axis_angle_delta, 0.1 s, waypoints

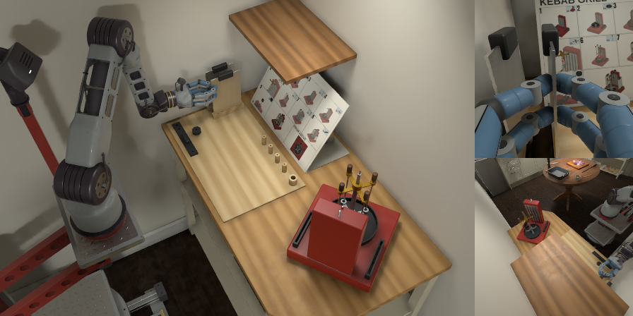R 833 301 156, 99 -8 -12, -9 -100 -4, 0, tips 18 -6 145, 18 6 146, -18 7 146, -18 -5 145. Base. Camera 336 -1010 1421, 26 59 -77, 89 -45 -5

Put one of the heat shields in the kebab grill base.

position: 0.1 -0.5 5.3; rotation: 0.80 -0.45 -0.40 0.1; thumb: 0.0 2.9 -2.0; index: 0.0 -4.1 -3.3; middle: 0.0 -4.1 -3.2; ring: 0.0 3.9 -3.1
base: 0.0 0.0 0.0
